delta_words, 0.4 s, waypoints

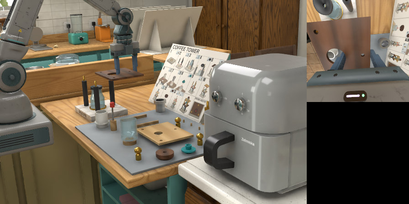R -126 332 1644, 2 100 0, 87 -1 49, 66. Base. Camera 1422, -1 27 96, 100 5 0

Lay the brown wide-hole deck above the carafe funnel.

R left 82 away 90 tipaway 0 close 10 B500500500
